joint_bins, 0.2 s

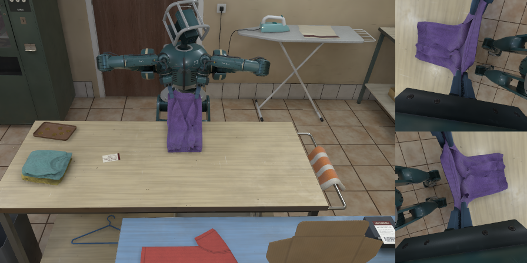R joints 116 39 -84 137 106 -80 9, 288 -68 1039, 21 21 -96, 98 1 21, 3. L joints 112 39 -80 137 105 -83 9, 289 70 1038, 20 -20 -96, -98 0 -21, 3. Torso joints 339. Base. Camera 1992 -24 2050, -80 5 -59, 4 100 3

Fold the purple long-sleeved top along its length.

126 128 128 123 130 127 122 0 126 128 128 123 130 127 122 0 128 128 128 128
